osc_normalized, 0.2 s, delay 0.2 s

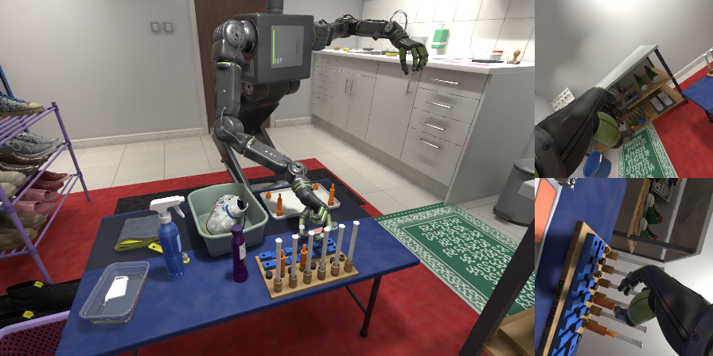R 552 -290 101, 42 -76 -50, 88 48 0, 29, tips 15 25 124, 24 69 126, 7 68 125, -10 40 66, -21 39 59. L 393 412 499, 36 -14 -92, -85 35 -39, 30, tips 15 -24 124, 21 -69 126, 4 -70 125, -13 -71 121, -27 -72 110. Base. Camera 980 -777 631, -70 54 -47, 61 79 0

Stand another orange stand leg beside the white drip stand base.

[0.059, -0.115, -0.080, 0.000, 0.000, 0.000, 0.40, 0.000, 0.000, 0.000, 0.000, 0.000, 0.000, 0.000, 0.000, 0.000, 0.000, 0.000, 0.000, 0.000, 0.000, 0.000, 0.000, 0.000, 0.000, 0.000, 0.000, 0.000, 0.36, 0.000, 0.000, 0.000, 0.000, 0.000, 0.000, 0.000, 0.000, 0.000, 0.000, 0.000, 0.000, 0.000, 0.000, 0.000, 0.000, 0.000, 0.000]
